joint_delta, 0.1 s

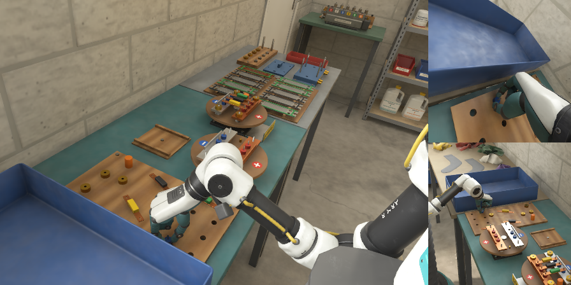R joints 3 5 119 21 -87 -23, 425 -195 15, 0 0 -100, 87 50 0, 3, tips 16 33 124, 17 59 125, 6 43 70, -10 40 62, -21 39 56. Torso joints 396. Base. Camera 252 235 598, 19 -81 -56, -95 -30 12

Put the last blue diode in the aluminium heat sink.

R500500500500500500497t502517494i502482493m500500497r500500497l500500498 B500500500
